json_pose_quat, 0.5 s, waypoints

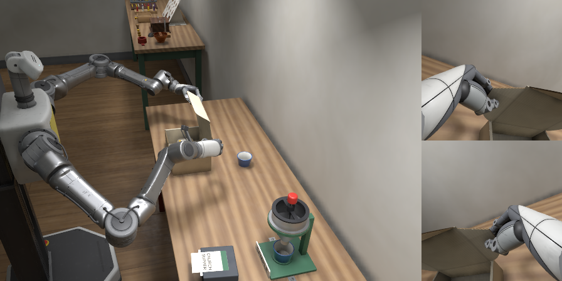R 725 -231 985, 36 81 -47, 91 -41 0, 0, tips 17 41 134, 24 55 135, 6 57 136, -11 59 131. L 788 118 985, 6 -88 -47, -100 -7 0, 0, tips 17 -40 134, 25 -54 135, 6 -56 135, -11 -58 131. Base. Camera 220 -1410 1832, 33 77 -55, 92 -38 1
{"right": {"position": [0.725, -0.231, 0.985], "rotation": [0.282, -0.719, -0.466, -0.432], "gripper": 0.000, "thumb": [0.017, 0.041, 0.134], "index": [0.024, 0.055, 0.135], "middle": [0.006, 0.057, 0.136], "ring": [-0.011, 0.059, 0.131]}, "left": {"position": [0.788, 0.118, 0.985], "rotation": [0.350, 0.626, -0.585, 0.378], "gripper": 0.000, "thumb": [0.017, -0.040, 0.134], "index": [0.025, -0.054, 0.135], "middle": [0.006, -0.056, 0.135], "ring": [-0.011, -0.058, 0.131]}, "base": [0.000, 0.000, 0.000]}

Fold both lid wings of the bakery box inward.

{"right": {"position": [0.712, -0.226, 0.984], "rotation": [0.254, -0.743, -0.388, -0.482], "gripper": 0.001, "thumb": [0.018, 0.055, 0.129], "index": [0.023, 0.049, 0.133], "middle": [0.006, 0.052, 0.133], "ring": [-0.011, 0.057, 0.131]}, "left": {"position": [0.773, 0.116, 0.984], "rotation": [0.334, 0.662, -0.516, 0.428], "thumb": [0.018, -0.055, 0.129], "index": [0.024, -0.049, 0.133], "middle": [0.006, -0.052, 0.133], "ring": [-0.011, -0.056, 0.130]}}
